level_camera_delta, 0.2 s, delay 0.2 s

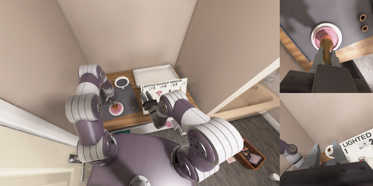R 33 599 425, -39 -9 92, 83 39 39, 36. L -229 782 460, 0 100 0, 94 0 -35, 21. Base. Camera 929, 0 81 58, 100 0 0

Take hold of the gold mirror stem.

R500500500 L499500500501602500479 B500500500
